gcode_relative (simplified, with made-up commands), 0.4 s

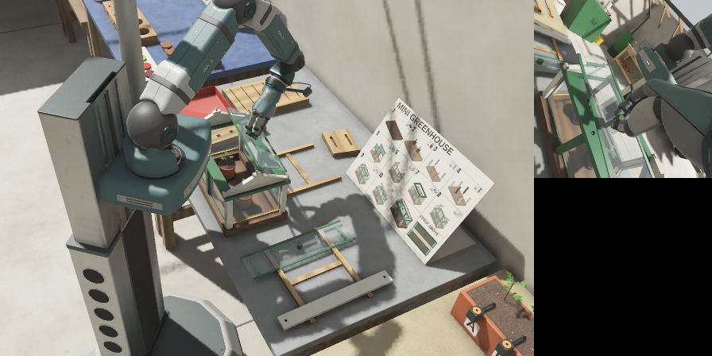R 226 329 218, -20 -19 -96, -30 -92 24, 7, tips 16 34 124, 21 56 125, 4 56 126. Base. Camera 521 -921 1233, -15 72 -68, 97 24 5

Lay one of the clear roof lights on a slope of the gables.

G91 G1 X-0.6 Y0.1 Z-5.2 A-1.6 B7.2 C3.0 S0.0
